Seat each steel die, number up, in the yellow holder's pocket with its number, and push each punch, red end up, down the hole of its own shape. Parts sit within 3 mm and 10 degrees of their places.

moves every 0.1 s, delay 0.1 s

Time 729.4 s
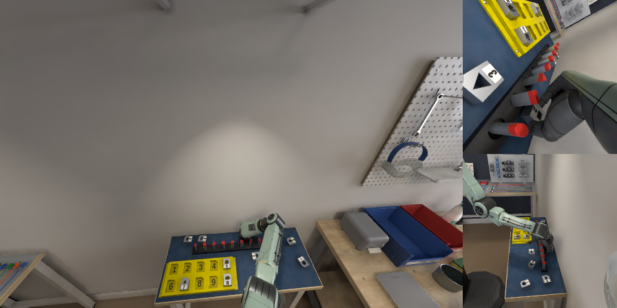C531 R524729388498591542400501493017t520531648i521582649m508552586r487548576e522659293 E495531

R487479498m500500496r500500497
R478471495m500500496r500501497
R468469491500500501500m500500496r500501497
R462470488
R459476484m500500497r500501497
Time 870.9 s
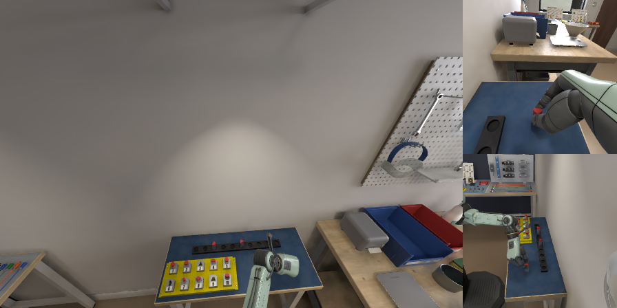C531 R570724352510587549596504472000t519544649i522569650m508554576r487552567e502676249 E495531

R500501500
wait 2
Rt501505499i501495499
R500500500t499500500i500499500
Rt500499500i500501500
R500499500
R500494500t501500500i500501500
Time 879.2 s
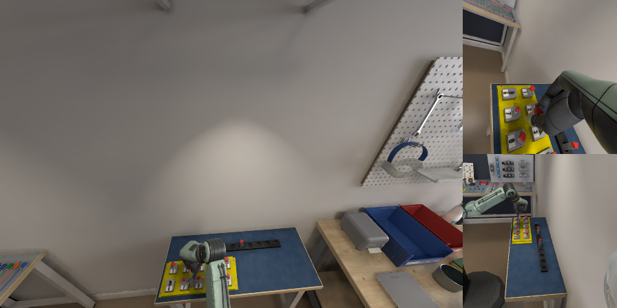C531 R453704333496600493417500556000t520543648i522568650m508554576r487552567e499676245 E495531

R472503494500482502500
R473504494500482502500
R473505495500482502500
R473508494500481502500
R476510495500482502500
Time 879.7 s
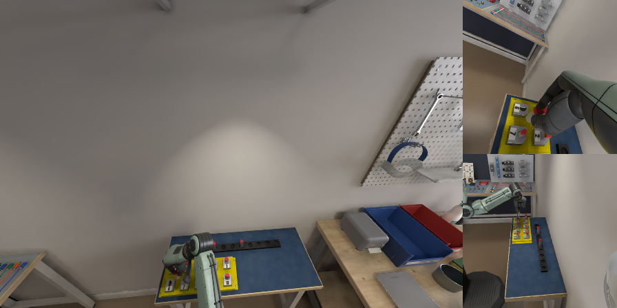C531 R436707330496600492402498520000t520543648i522568650m508554576r487552567e495675255 E495531

R479513495500484501500
R483513496500488501500
R489512498500492501500
R495508499500496501500
R498503499
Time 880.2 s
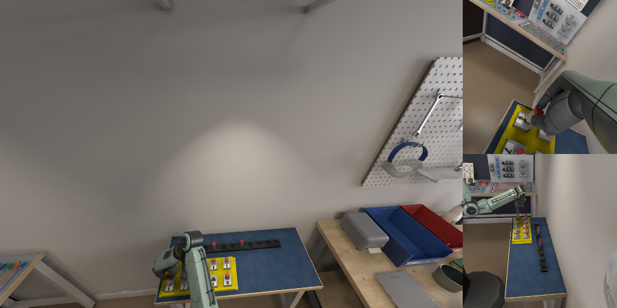C531 R428713328497600491400496499000t520543648i522568650m508554576r487552567e492674260 E495531

hold
hold
hold
R501501501500499500500
R501503501500498500500
R500505500500498500500
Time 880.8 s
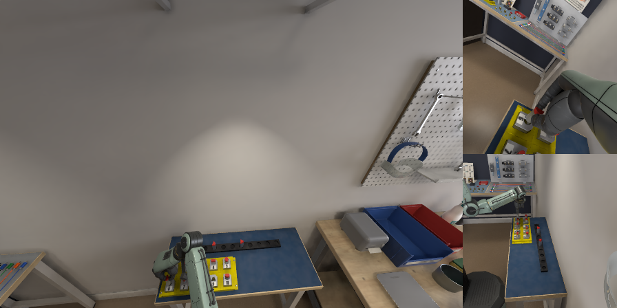C531 R428714328496600491400496498000t520543648i522568650m508554576r487552567e492674260 E495531

R500505500
R500505500
R500505500
R500505500
R500505500
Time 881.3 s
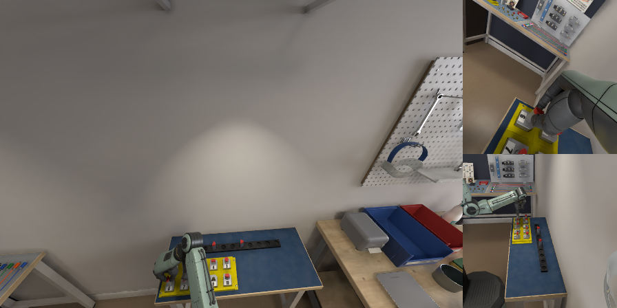C531 R428717328496600491400496497000t520543648i522568650m508554576r487552567e492674260 E495531

R500506500
R500506500
R500505500
R501505500
R501505500
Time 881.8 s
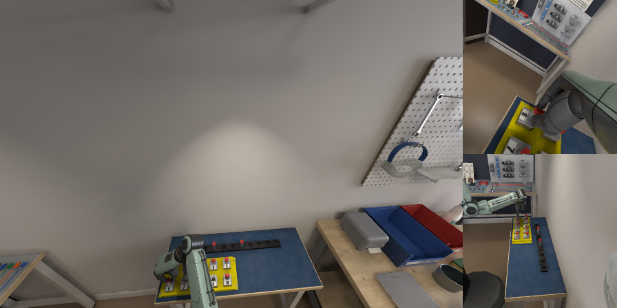C531 R428720328496600491400496497000t520543648i522568650m508554576r487552567e492675260 E495531

R500505500
R500505499
R500504499
hold
hold
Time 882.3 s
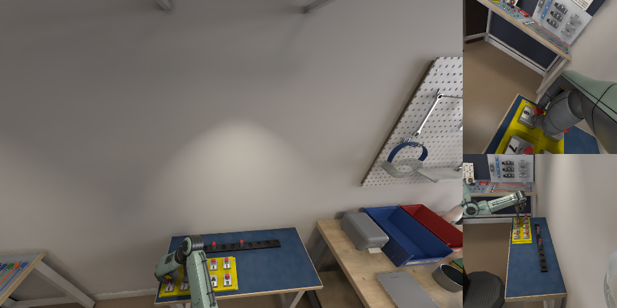C531 R428723328496600491400496497000t520543648i522568650m508554576r487552567e492675259 E495531

Rt501508498i501492498
Rt501504499i501496499
R500499500t500499500i500499500
Ri500500499
R500498500i500501500
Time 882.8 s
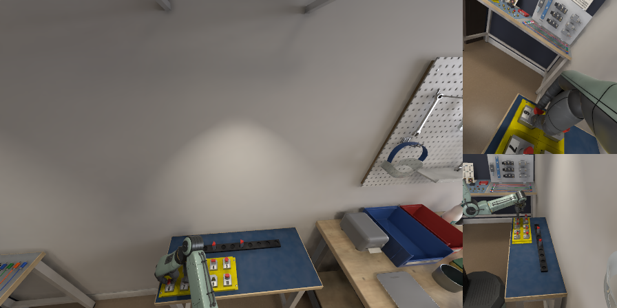C531 R428723328496600491400496497000t520542648i522569650m508554576r487552567e492675259 E495531

R501495500t501500500
R501491501t501499500i500502500
R502485501t500497500i499502500
R504481502500501500500t500498500i499502499
R505485503500502500500m500500501r500500501
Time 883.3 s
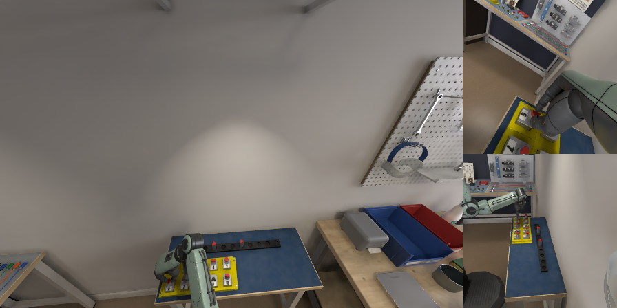C531 R429716328496600492400496498004t520539648i521571650m508554576r487552567e492674260 E495531

R506492503500502500500i500502500m500500502r500498505
R504497502500502500500t499499500m500498508r500497508
Rm500499505r500497508
Ri500501500m500499508r500499506
Rm499500506r500500504
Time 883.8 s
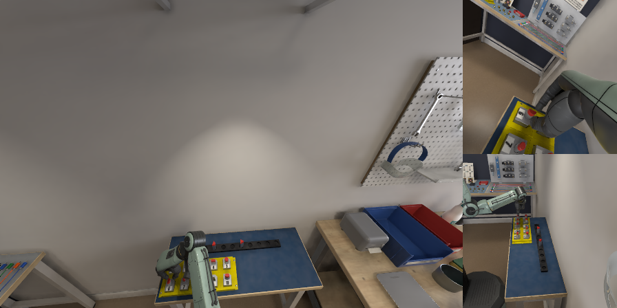C531 R430714329496600492400496500005t520539648i521574650m508553583r487548577e493675260 E495531

Rm500500502r500500503
Rt500494502i500508502m500500504
Rt499479504i501522504m499504525
Rt500465502i504537502m497526552
Rt500460498i508539498m499563557
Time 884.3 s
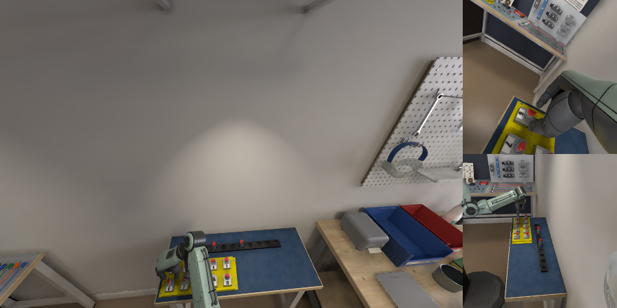C531 R430714329496600492400496500037t519519652i522596654m507556613r487548579e493675260 E495531

Rt501467495i507529495m501562536
Rt500481496i506515496m503547511
Rm502521500
hold
Rm500504500
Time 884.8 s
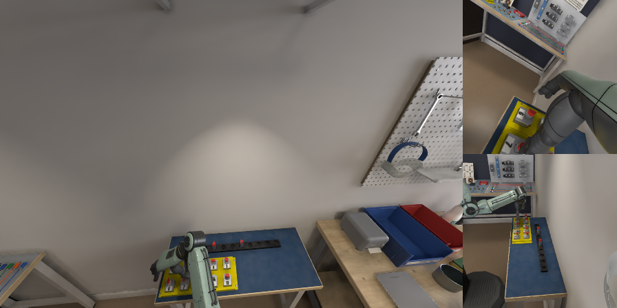C531 R430714329496600492400496500115t519487647i531620651m508625649r487548579e493675260 E495531

R503499502500501500500t500508501i500500499m500494500
R508498504500503500500t500512501i500496499m500489500
R518498509501506500500t500514501i500494499m500487500
R530497515501510500500t500512500i500494498m500489500
R539496519501514499500t500511500i500494499m500489500
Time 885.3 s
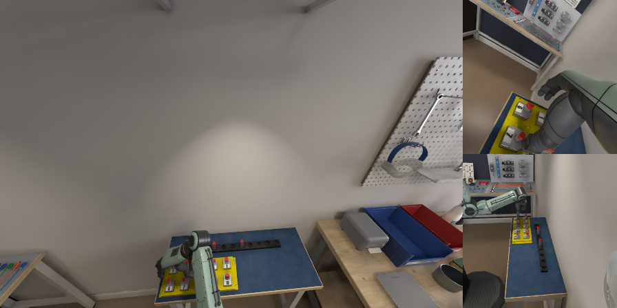C531 R438713333495600493401496510091t519502649i530613650m508612649r487548579e495675258 E495531

R544496522501516499500t500511500i500492500m500489500
R547497524501517499500t500511500i500490500m500489500
R548497525501518498500t500511500i500489500m500489500
R548497525501518498500t500510500i500489500m500489500
R548497525501517498500t500509500i500489500m500489500
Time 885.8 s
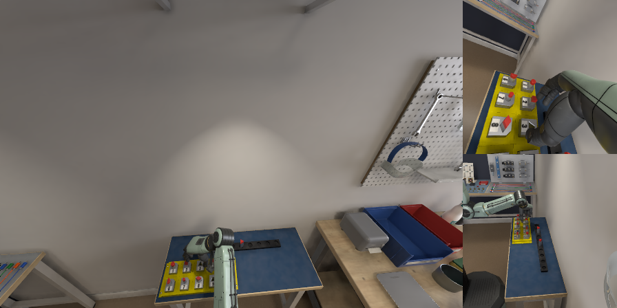C531 R461711345494600496408496538062t519517649i530600650m508596649r487548579e498675257 E495531

R548497524501517497500t500508500i500489500m500489500
R548497525501518497500t500508500i500489500m500489500
R547497525501518497500t500509500i500489500m500489500
R547497525501517497500t500509500i500489500m500496500
R548498525501517498500t500504500i500495500m500496500
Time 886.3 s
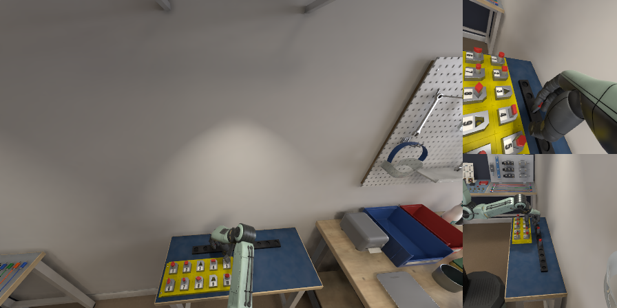C531 R488710359497600499425498566031t519530649i530583650m508579650r487548579e502675260 E495531

R548499526501518498500t500503500i500495500
R546502524501517497500t500500499i500499500m500499500
R541504522500515497500t500504499i500497499m500498499r500500499
R532506517500512498500t500502500i500499500m500499500r500500501
R520507511501508498500t500501500i500499500r499500500
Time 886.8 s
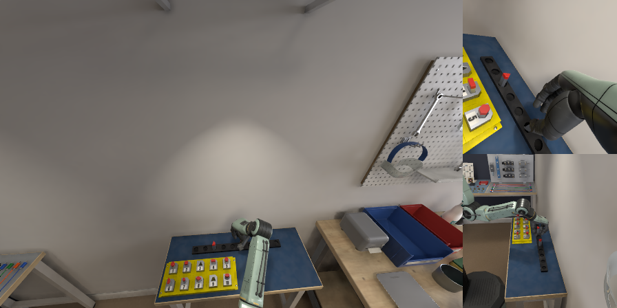C531 R512711372499600499449500586022t519535648i530576650m508577649r487548579e507673268 E495531

R509506505501504499500t500504500i500497500m500498500r500500498
Rt500499500i501500500m500501500r500501500
Rt500502500i500499500m500499500r501500500
Rt500499500i500502500m500501500r500500501
hold
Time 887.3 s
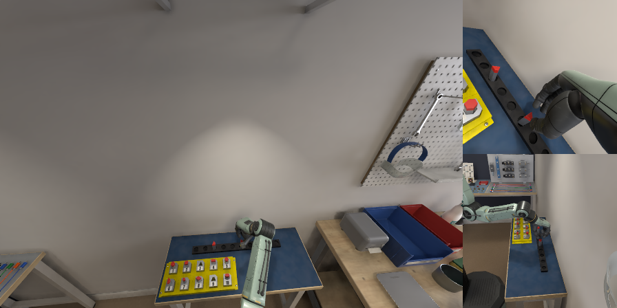C531 R516712374500600500453500589019t520537648i531575650m508576649r487549579e509672269 E495531

R499505500
R497514498
R497519498
R498518498500500499500
R499514499t500502500i500497500m500498500
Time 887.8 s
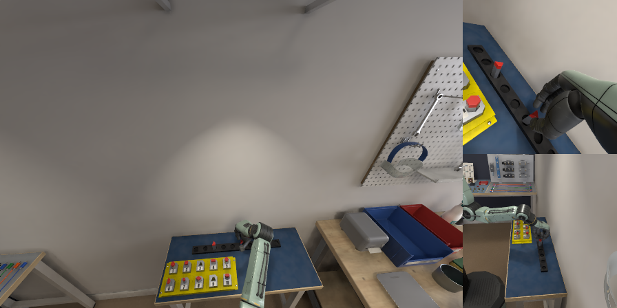C531 R515720373500600500453500588020t520537648i531576650m508576649r487549579e508673267 E495531

R499511500t500503500i500496500m500496500
R500507500i500496500
R500503500t500503500i500496500m500496500
Ri500496500m500496500
Rt500502500i500496500m500496500
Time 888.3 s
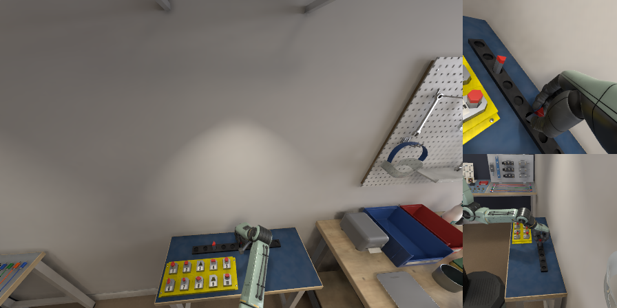C531 R515723373500600500453500589012t520540648i531571650m508572649r487549579e507673267 E495531

Rt500503500i500495500m500496500
Ri500495500m500496500
Rt500503500i500495500m500496500
Rt500498500i500495500m500496500
Rt500502499i500499499m500500499
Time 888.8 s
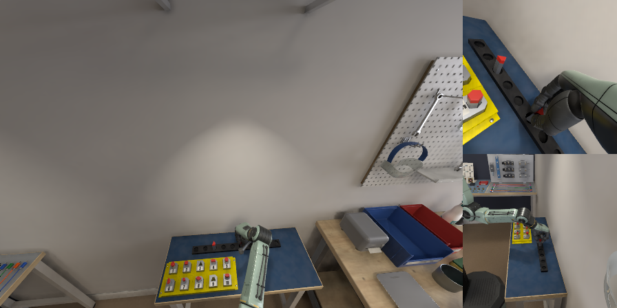C531 R515723373500600500453500589004t520542648i531564650m508566650r487549579e507673267 E495531

Rt500506498i499499499m500499499r500500498
Rt501511497i499499498m500499498r500500496
Ri499497499m500497499
R500499500m500496498r500500497
R500494500t500506498i499495498r500500497
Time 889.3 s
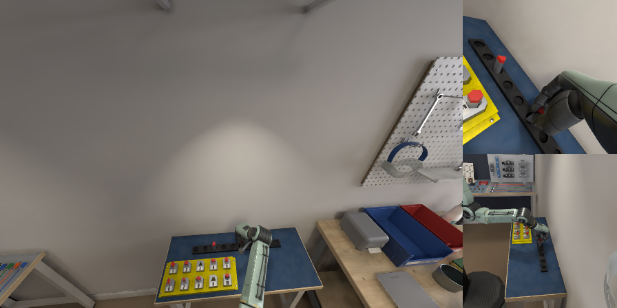C531 R515723373500600500453500588001t520545647i531565650m508566649r487549575e507673267 E495531

R498489499500501500500r500500497
R489485496500503500500i499495498r500501497
R477484491500505501500t501507498r500501497
R465485486501507501500
R457488483501508501500i499496499r500501497
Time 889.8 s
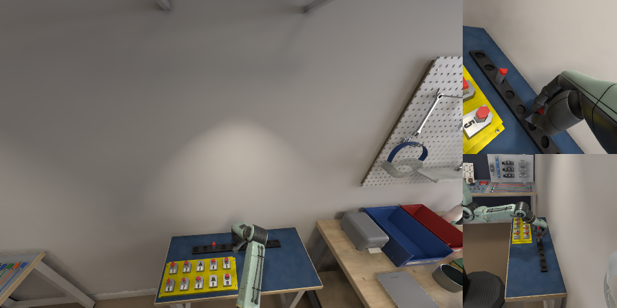C531 R508716370500600500459499591001t520545647i531564649m508566649r487550571e505674263 E495531

R454492481501509501500
R455494482501509501500
R455496481500509500500r500501498
R455497481500510500500
R455497480501510501500
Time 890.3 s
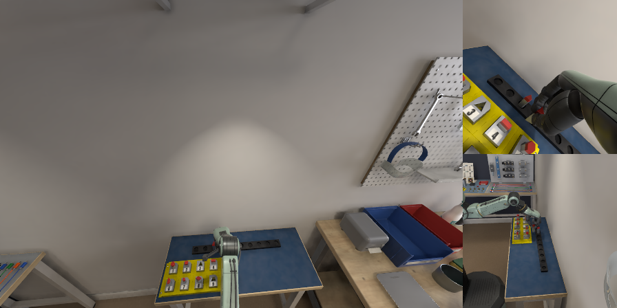C531 R480712359500600502478498597001t520545647i531564650m508566649r486551567e499676246 E495531

R456498478501509501500
R462501478500508501500
R469502481500507500500
R479505486499505500500
R489505492499503501500
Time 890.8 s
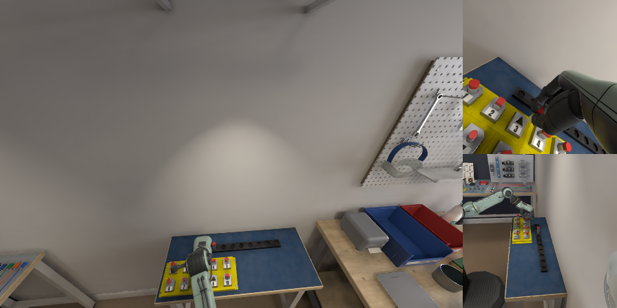C531 R462712349501600503492497600001t520545647i531564650m508566649r486551567e500676240 E495531

R496503496
hold
R500500500
hold
R500500500
R500502499501498501500
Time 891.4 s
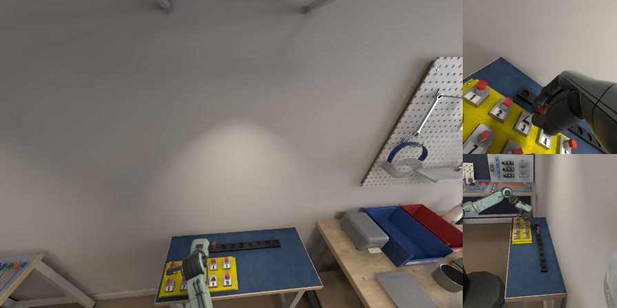C531 R460714347500600503493497600001t520545647i531564650m508566649r486551567e500676239 E495531

R500504499502497503500
R500505499
R500505499
R500505500
R500505500
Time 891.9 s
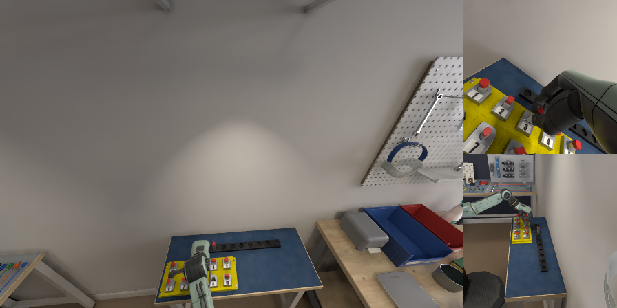C531 R460717347497600504491496599001t520545647i531564650m508566649r486551567e501676237 E495531

R500505500
R500506500
R500506500
R500505500
R500505500
